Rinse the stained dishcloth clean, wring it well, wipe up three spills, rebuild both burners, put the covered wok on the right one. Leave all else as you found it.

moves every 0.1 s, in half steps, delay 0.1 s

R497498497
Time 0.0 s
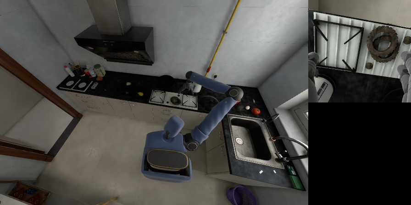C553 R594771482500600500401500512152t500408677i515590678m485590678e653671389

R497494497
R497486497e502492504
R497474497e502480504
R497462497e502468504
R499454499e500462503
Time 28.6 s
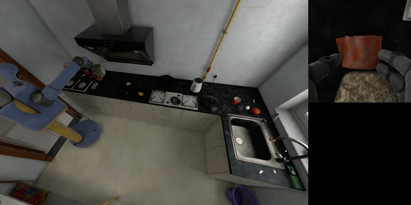C553 R230815635500600500403500523070t500453676i515545678m485546678e261678540

R496544499
R499526499
hold
hold
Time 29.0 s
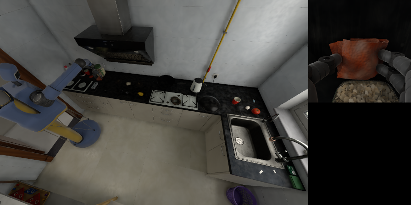C553 R229823635499600501403499522069t500453676i515544677m485545677e262685541

Ri500502501m500501502
hold
hold
Rt500504501i500497502m500497502
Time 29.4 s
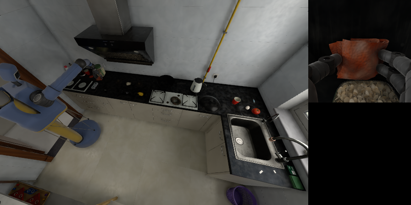C553 R229823635497600501403497522069t500453676i515545677m485545677e263685541

Rt500505500i500496501m500496501
Rt500505500i500495501m500495501
Rt500505500i500495500
Rt500505500m500500501
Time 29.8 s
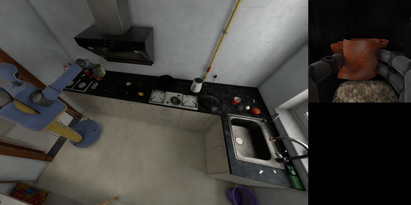C553 R229823635497600501402497522064t500457677i515543678m485544677e263685541

Rt500505500
Rt500505500i500500501
Rt500505500
Rt500505500
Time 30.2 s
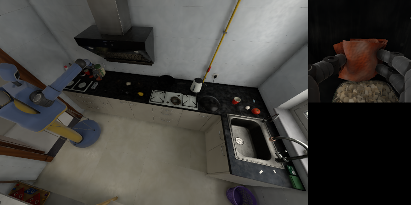C553 R229823635497600501403497522058t500463677i515543677m485544677e263685541

Rt500505500i500500501m500500502
Rt500505500
Rt500505500
Rt500505500m500500501
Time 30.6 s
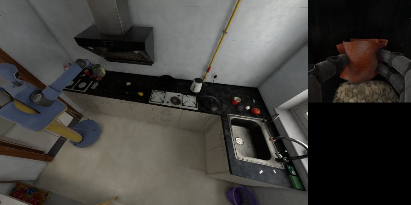C553 R229823635497600501403497522053t500468677i515543677m485544677e263685541

Rt500505500
Rt500505500
Rt500505500
Rt500505500
